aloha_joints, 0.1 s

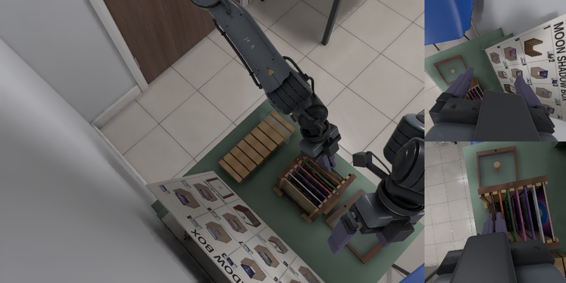R joints 56 -3 -107 77 -36 -20 65, 314 211 114, 0 50 -87, 100 0 0, 8. L joints 4 12 4 125 25 -104 32, 476 362 351, 44 12 -89, 78 -55 31, 94. Torso joints 658. Base. Camera 668 272 1039, -18 -33 -93, -73 68 -10
[0.065, 0.213, 0.073, 2.179, 0.444, -1.816, 0.565, 1.00, 0.980, -0.050, -1.871, 1.339, -0.626, -0.349, 1.140, 0.08, 0.658, 0.000, 0.000, 0.000]

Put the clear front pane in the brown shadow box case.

[0.064, 0.213, 0.071, 2.179, 0.444, -1.816, 0.566, 1.00, 1.010, -0.003, -1.844, 1.433, -0.671, -0.376, 1.176, 0.10, 0.658, 0.000, 0.000, 0.000]
